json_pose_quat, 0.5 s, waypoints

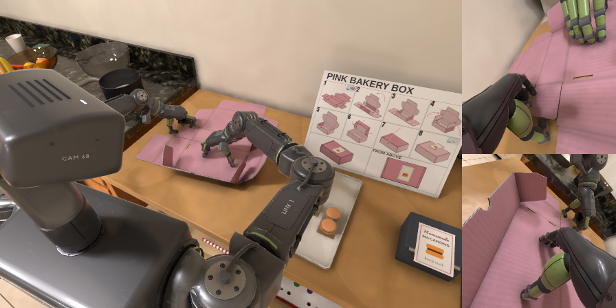R 531 57 15, 1 3 -100, 12 99 3, 96, tips 15 -13 122, 21 104 125, 4 107 125, -13 106 122, -28 104 102. L 644 263 3, 12 -14 -98, -58 80 -19, 30, tips 15 -15 107, 16 -78 107, 7 -44 74, -10 -40 66, -21 -39 60. Base. Camera -79 -309 714, 64 33 -69, 40 -92 -7
{"right": {"position": [0.531, 0.057, 0.015], "rotation": [0.005, 0.058, 0.998, 0.016], "gripper": 0.096, "thumb": [0.015, -0.013, 0.122], "index": [0.021, 0.104, 0.125], "middle": [0.004, 0.107, 0.125], "ring": [-0.013, 0.106, 0.122], "little": [-0.028, 0.104, 0.102]}, "left": {"position": [0.644, 0.263, 0.003], "rotation": [0.037, -0.308, 0.947, -0.088], "gripper": 0.030, "thumb": [0.015, -0.015, 0.107], "index": [0.016, -0.078, 0.107], "middle": [0.007, -0.044, 0.074], "ring": [-0.010, -0.040, 0.066], "little": [-0.021, -0.039, 0.060]}, "base": [0.000, 0.000, 0.000]}

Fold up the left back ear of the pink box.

{"right": {"position": [0.530, 0.052, 0.000], "rotation": [-0.002, 0.056, 0.998, 0.002], "gripper": 0.087, "thumb": [0.013, -0.008, 0.123], "index": [0.021, 0.106, 0.125], "middle": [0.005, 0.091, 0.128], "ring": [-0.013, 0.107, 0.122], "little": [-0.028, 0.104, 0.103]}, "left": {"position": [0.645, 0.251, 0.010], "rotation": [0.014, -0.307, 0.937, -0.164], "thumb": [0.017, -0.016, 0.107], "middle": [0.007, -0.044, 0.073], "ring": [-0.010, -0.040, 0.065], "little": [-0.021, -0.039, 0.059]}}
